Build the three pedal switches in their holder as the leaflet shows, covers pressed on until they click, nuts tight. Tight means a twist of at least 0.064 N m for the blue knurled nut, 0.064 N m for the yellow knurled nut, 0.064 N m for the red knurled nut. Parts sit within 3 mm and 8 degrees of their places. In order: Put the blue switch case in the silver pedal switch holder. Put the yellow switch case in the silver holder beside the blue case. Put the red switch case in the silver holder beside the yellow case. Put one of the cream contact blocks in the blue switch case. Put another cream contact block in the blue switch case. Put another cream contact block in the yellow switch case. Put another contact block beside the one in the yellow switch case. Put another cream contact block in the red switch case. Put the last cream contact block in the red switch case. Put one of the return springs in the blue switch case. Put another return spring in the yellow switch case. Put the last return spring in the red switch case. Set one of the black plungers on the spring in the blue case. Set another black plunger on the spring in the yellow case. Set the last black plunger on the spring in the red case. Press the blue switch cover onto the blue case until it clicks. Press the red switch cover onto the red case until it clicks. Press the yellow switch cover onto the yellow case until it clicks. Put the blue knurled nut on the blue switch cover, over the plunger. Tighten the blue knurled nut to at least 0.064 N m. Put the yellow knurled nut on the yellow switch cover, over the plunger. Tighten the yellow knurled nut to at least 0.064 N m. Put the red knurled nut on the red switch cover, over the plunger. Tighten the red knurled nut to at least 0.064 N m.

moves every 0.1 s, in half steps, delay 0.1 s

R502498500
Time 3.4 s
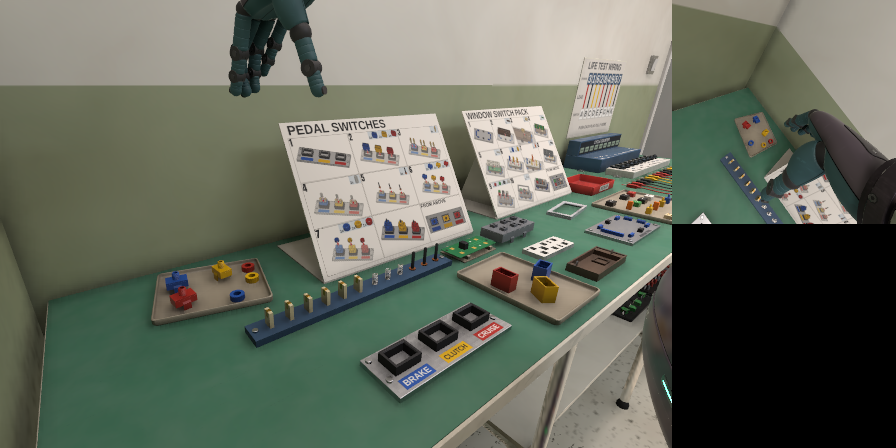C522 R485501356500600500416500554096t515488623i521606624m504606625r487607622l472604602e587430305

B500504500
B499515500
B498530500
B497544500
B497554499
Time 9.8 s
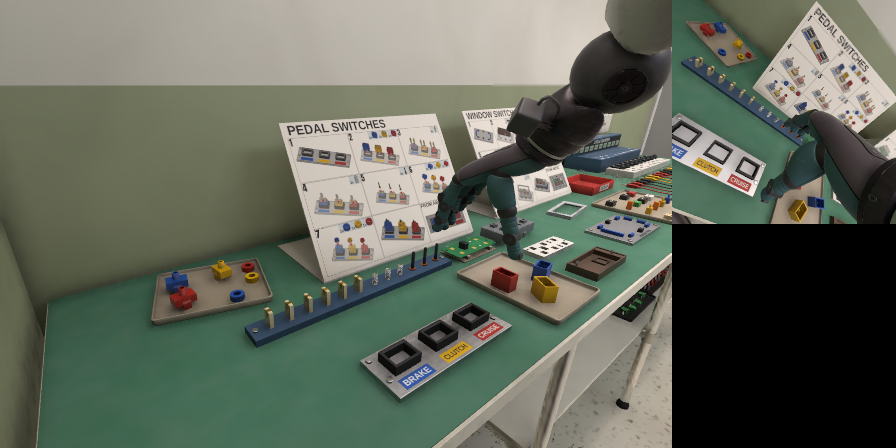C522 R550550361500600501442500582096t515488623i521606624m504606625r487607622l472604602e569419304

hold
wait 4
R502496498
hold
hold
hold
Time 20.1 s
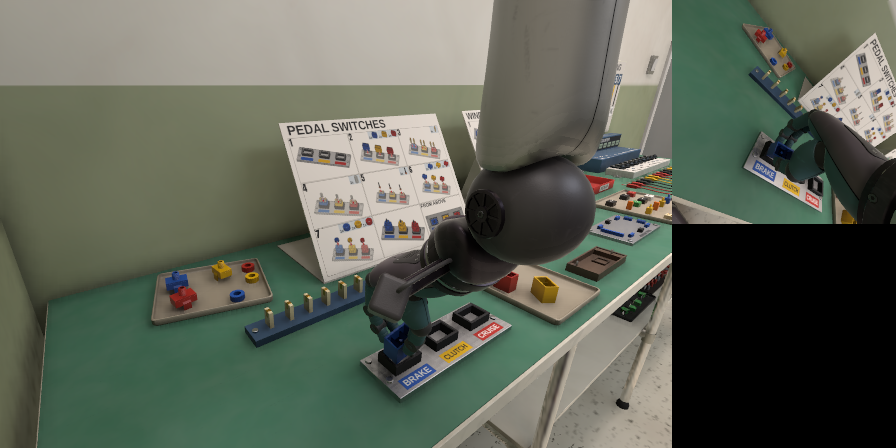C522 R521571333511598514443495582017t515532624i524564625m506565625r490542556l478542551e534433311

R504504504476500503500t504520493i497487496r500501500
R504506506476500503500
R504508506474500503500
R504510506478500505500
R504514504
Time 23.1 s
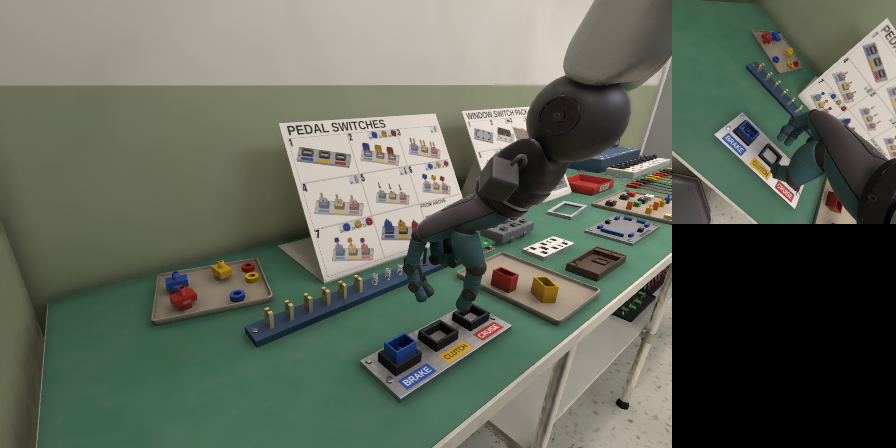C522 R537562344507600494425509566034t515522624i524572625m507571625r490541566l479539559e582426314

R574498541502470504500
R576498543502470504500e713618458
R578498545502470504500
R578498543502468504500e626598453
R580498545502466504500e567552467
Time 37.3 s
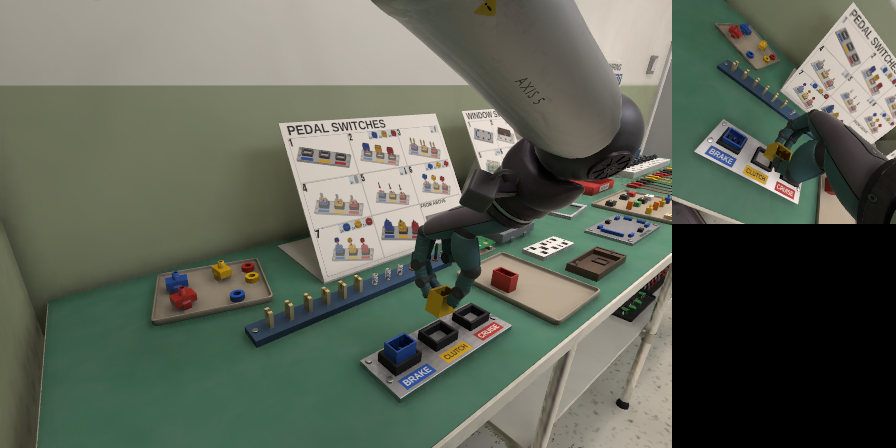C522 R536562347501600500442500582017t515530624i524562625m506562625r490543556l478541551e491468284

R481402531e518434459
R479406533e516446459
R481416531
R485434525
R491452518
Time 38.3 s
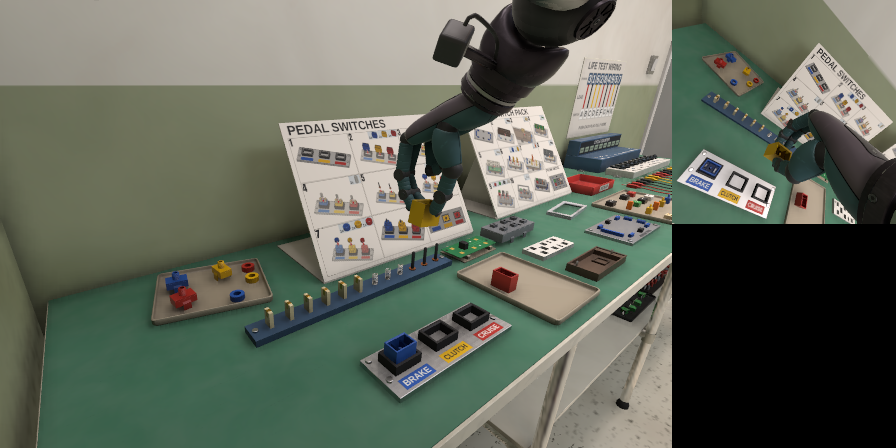C522 R530536355501600500443500582017t515530624i524562625m506562625r490543556l478541551e496451273

hold
Re510482502
R502500500e536446505
Re560416508
Re576402509
Rt502521493e584406511
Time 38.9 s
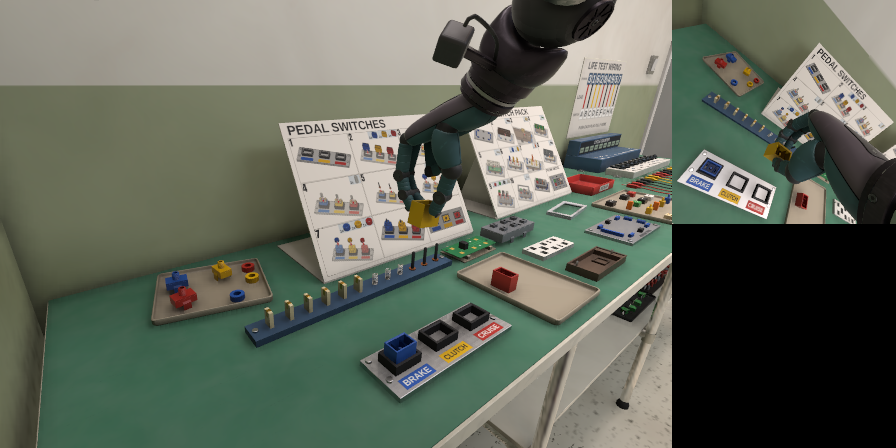C522 R530536355500600500443500582017t515530624i524562625m506562625r490543556l478541551e500444274

Re589412513
Re593420514
Re593430516
Re593440516
Re591448516
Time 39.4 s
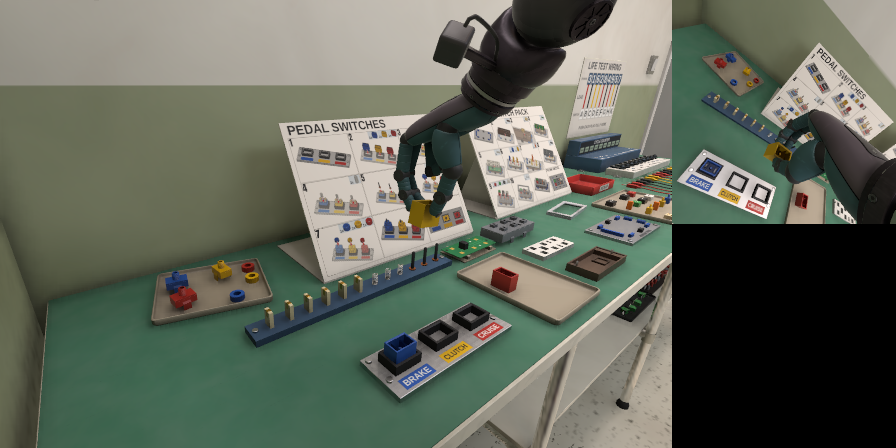C522 R530536355500600500442500582017t515530624i524562625m506562625r490543556l478541551e519425277

Re587456517
Re581464517
Re577470517
Re571476517
hold
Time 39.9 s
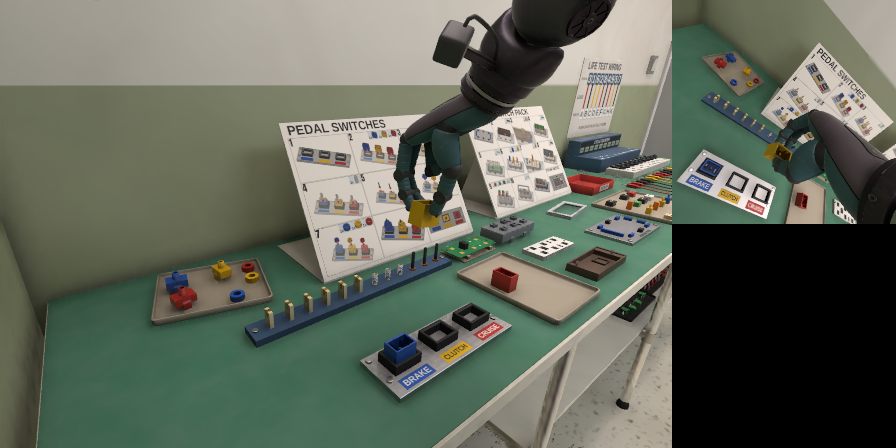C522 R530536355501600500442500582017t515530624i524562625m506562625r490543556l478541551e537416281

Re528492507
hold
hold
hold
hold
Re514498503
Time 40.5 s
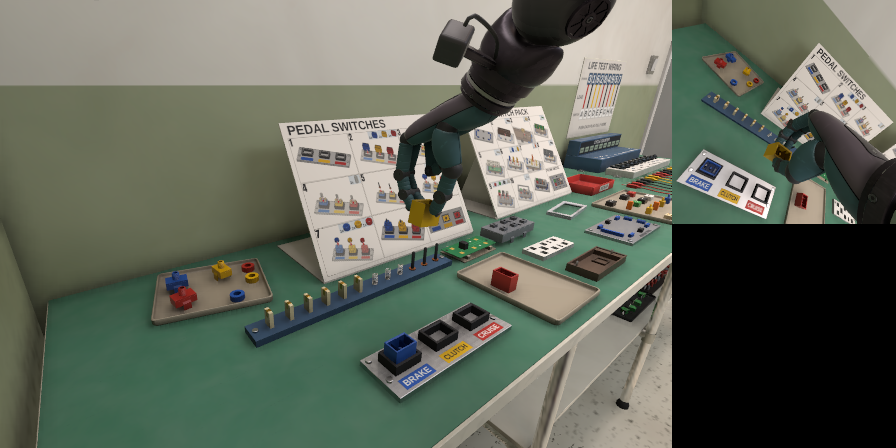C522 R530536355501600500442500582017t515530624i524562625m506562625r490543556l478541551e544414282

Re528494509
Re540492510
Re543492512
Re542494510
Re542494510
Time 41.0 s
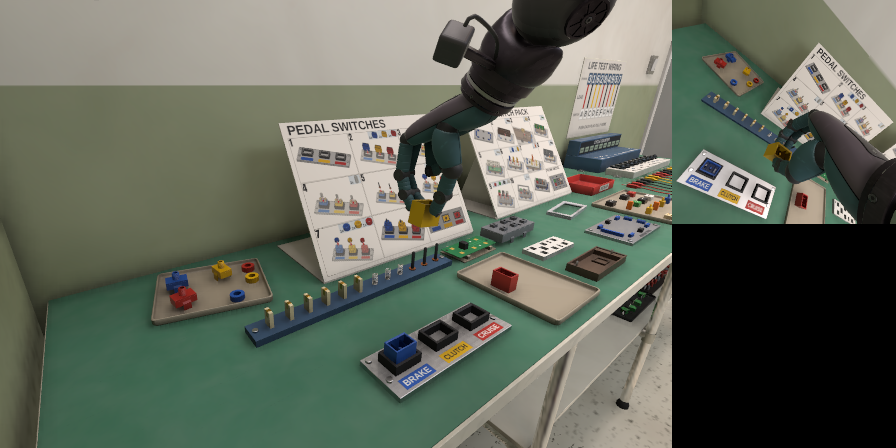C522 R530536355501600500443500582017t515530624i524562625m506562625r490543556l478541551e550413284

Re540496510
Re538496511
R500498498500502498500
R496498496500508494500
R494500494500512490500e506498494
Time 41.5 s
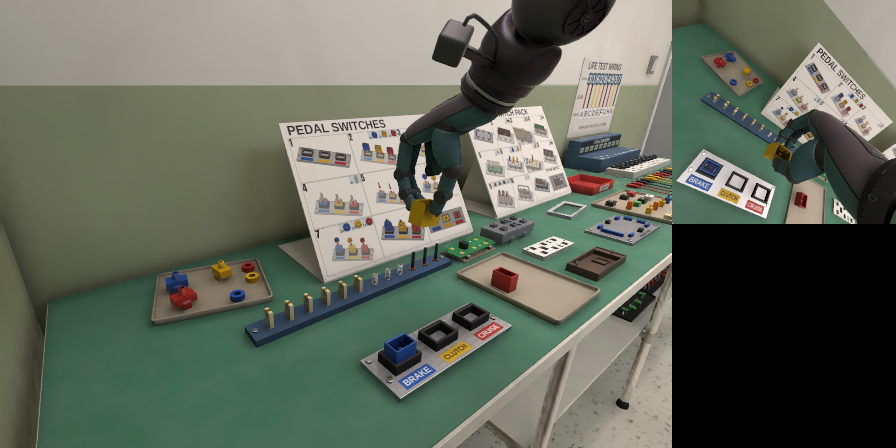C522 R530536355501600500443501582017t515530624i524562625m506562625r490543556l478541551e558412286

R492500492499514486500t501521493
R492498496503516486500e514498499
R490498498503516486500e520498505
R492498496501516486500
R494500492499514486500
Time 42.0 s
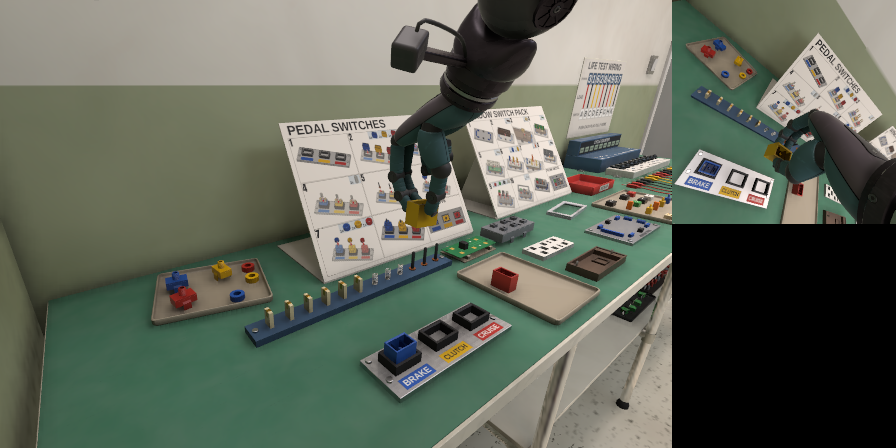C522 R528536355511599501453504588017t514530624i524562625m506562625r490543556l478541551e560411285

R494502490497514484500
R492502492499514484500
R492504492499516486500
R494508490499516486500
R500516490
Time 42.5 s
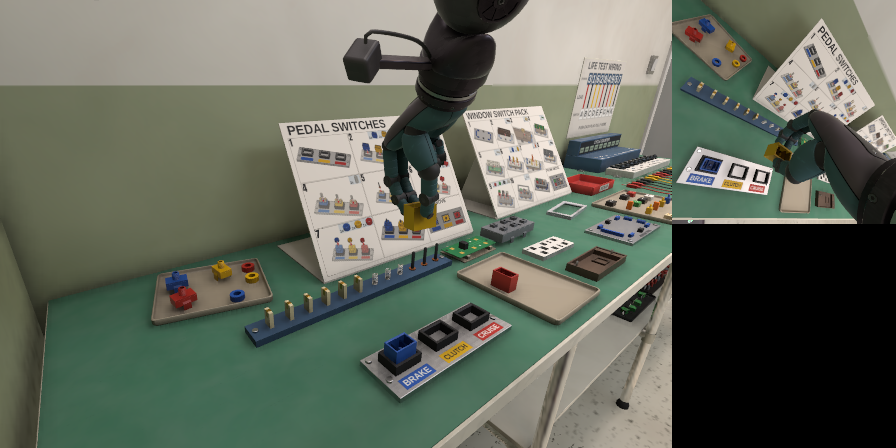C522 R527536353522598498464510593017t514530624i524562625m506562625r490543556l478541551e560412286

R510524490500498502500
R520528491502488510500e496504508
R524528491503484514500e509504514
R524530487499484514500e523504523
R524530487499486514500e546508538
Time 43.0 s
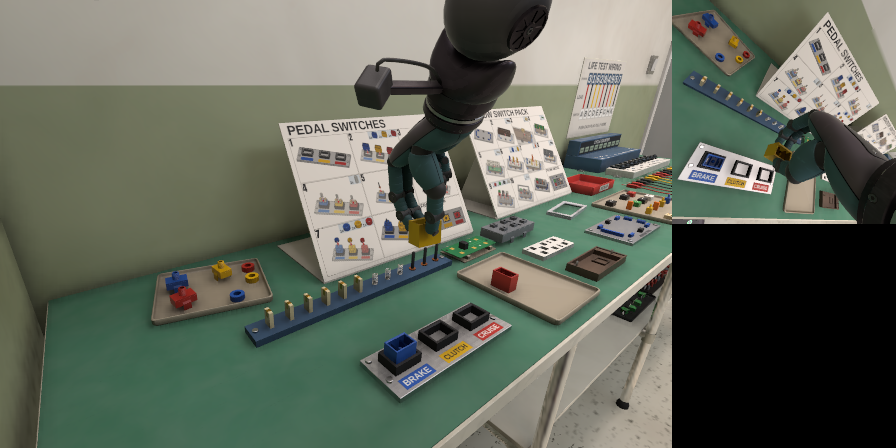C522 R529542352519598500460508591017t514530624i524562625m506562625r490543556l478541551e558413289

R521530485499484514500e568512549
R518526489499484516500e584518553
R516524491499484516500e592522552
R516522493499486516500
R516522491501486514500
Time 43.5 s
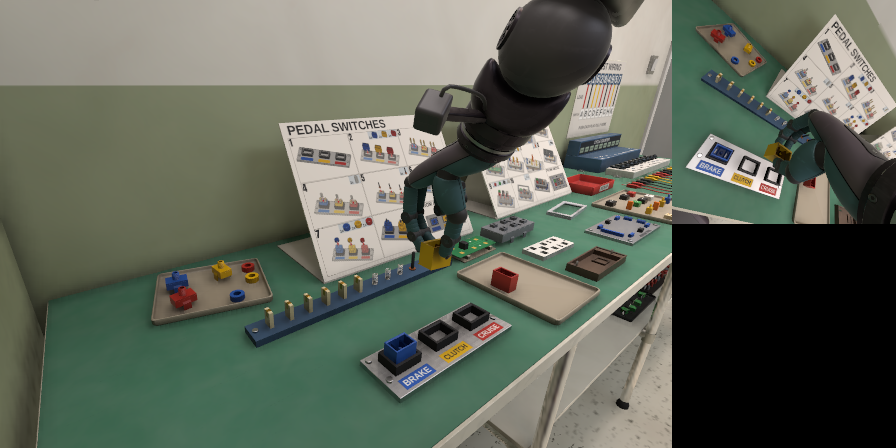C522 R533548349509600500450505586017t514530624i524562625m506562625r490543556l478541551e571416298

R516520493501486514500
R512518494500488512500
R508512496498492510500
hold
hold
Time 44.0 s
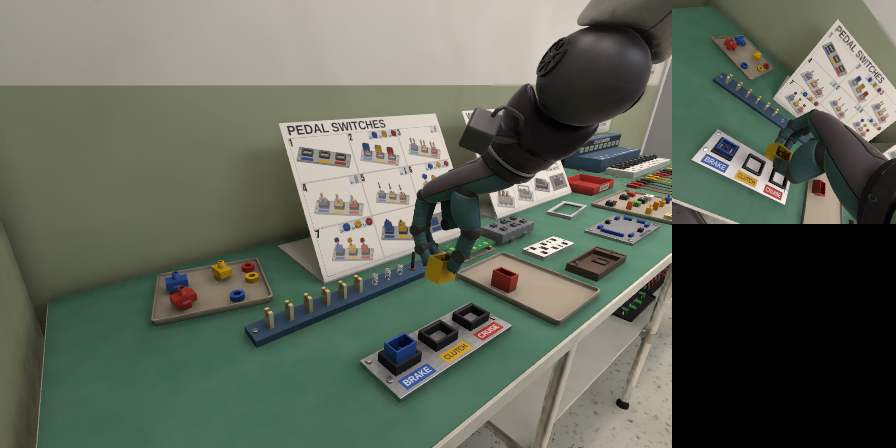C522 R535552348500600500442500582017t514530624i524562625m506562625r490543556l478541551e589422306

hold
hold
Rt503521492i497488496
hold
R500502498504502498500
R500508494510502496500
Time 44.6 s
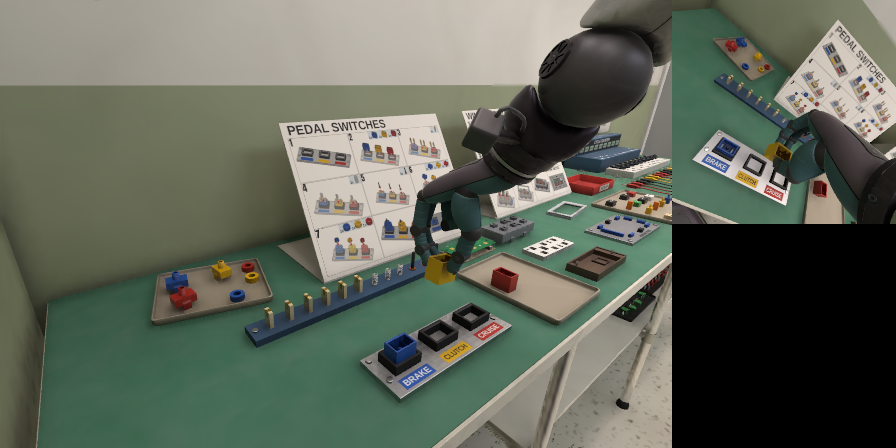C522 R535552348500600499442500582017t514530624i523562625m506562625r490543556l478541551e590423307

R500518490518502491500
R500526488524504487500
R499534486527504483500
R499540484531504483500
R499546484531504483500
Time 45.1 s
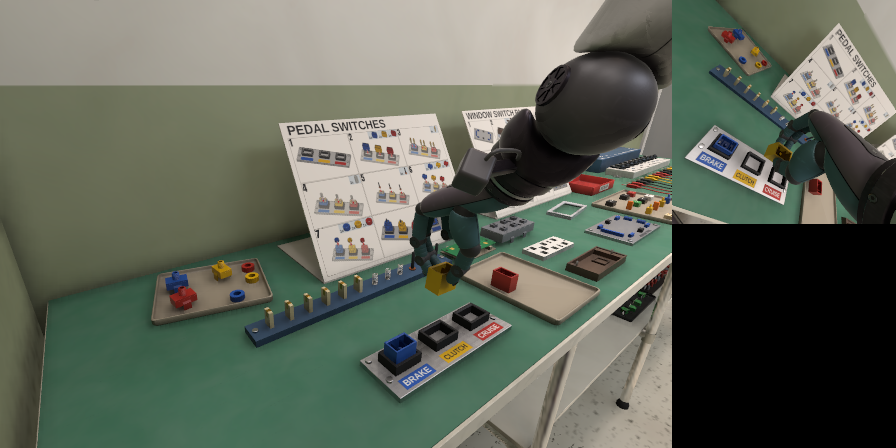C522 R535556347506599512444494582017t515531623i523562625m506562625r490543556l478541551e585426313

R499548486529504483500
R500546488521504485500
R502542492516502489500
R502530496
hold
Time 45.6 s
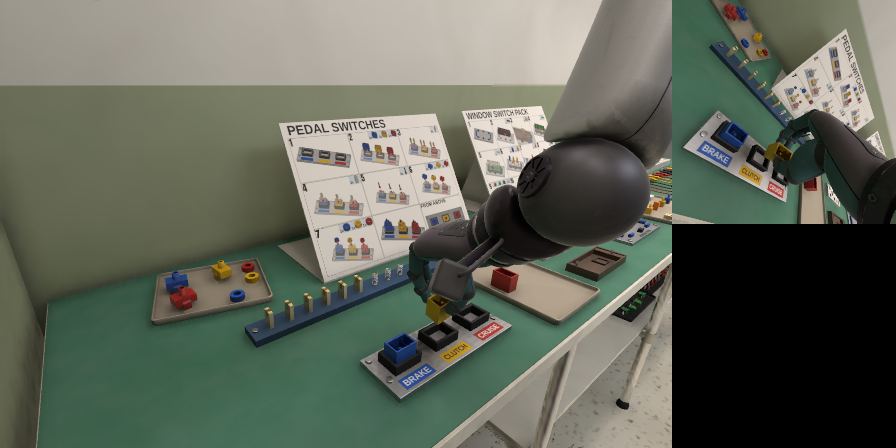C522 R535566345518594529445485582017t515531623i523562625m506562625r490543556l478541551e573440329

R502506498t502521493m500490495
hold
hold
R500498498
hold
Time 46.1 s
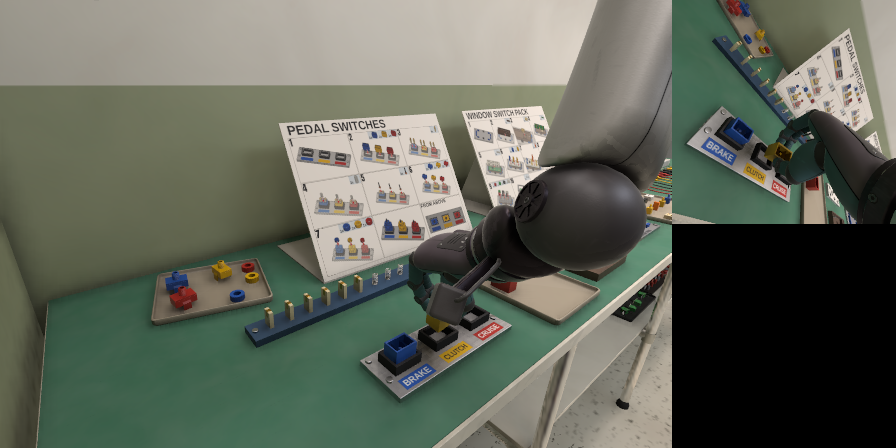C522 R536568345519593531444484582017t514530624i523562625m506562624r490543556l478541551e572443331

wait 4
R502500498500500502500
R502504498498498504500
R502506498496498504500
R500506500
R500506500
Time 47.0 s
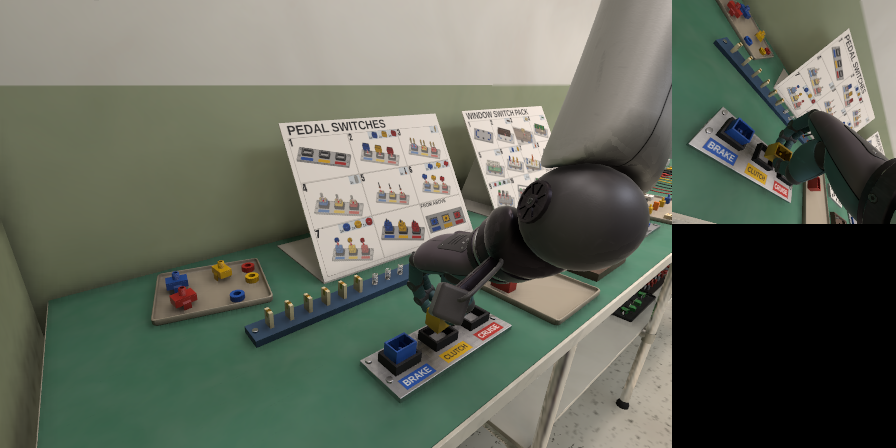C522 R535569345517594530444484581017t514530624i523562625m506562624r490543556l478541551e573444332

R500508500
R500508496
R498506494
R498504494
R500502492496500502500e510502502
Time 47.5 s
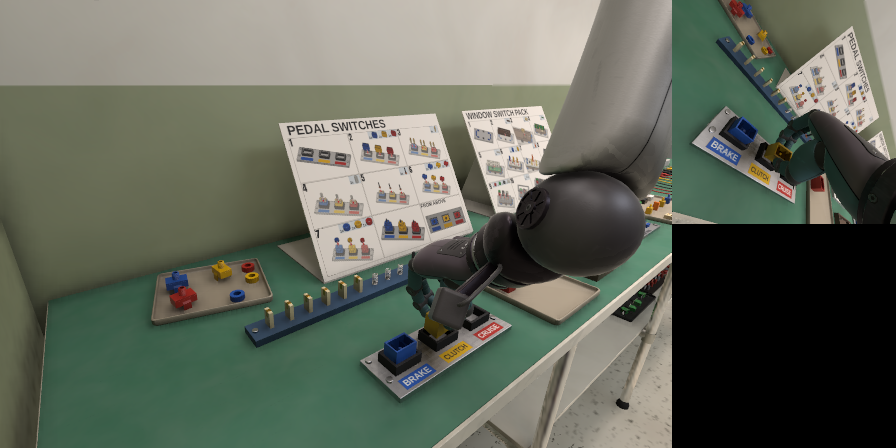C522 R535570345516594530444484581017t514530624i523562625m506562624r490543556l478541551e573446333

R502502496490500502500e520490493
R502502500482500503500
R502502504478500503500
R502502506476500505500
R504506506476500505500
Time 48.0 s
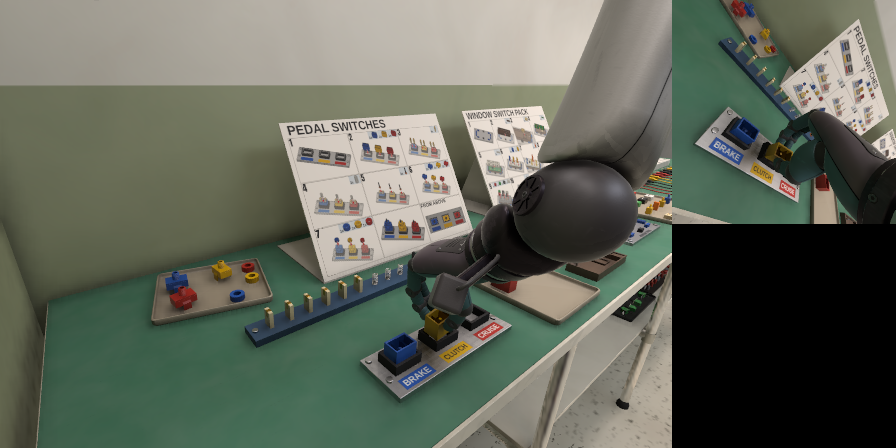C522 R535571345515596522444490582017t514531624i523562625m506562624r490543556l478541551e576443331

R504508506476500505500
R502510506482500503500
R502512502488500502500
R502514502
R500516500
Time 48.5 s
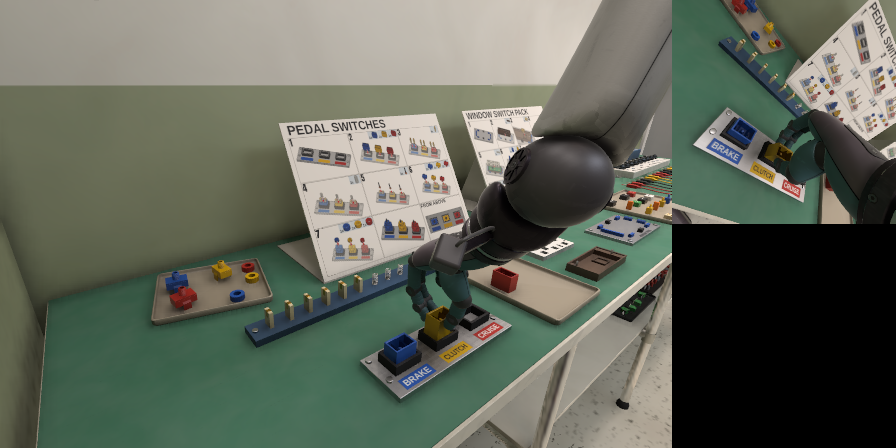C522 R536572346513599508444500583016t513530623i523561625m506562624r490543556l478541551e580439327

R500516498498498500500
hold
hold
hold
Rt502514496i499493498m500494498
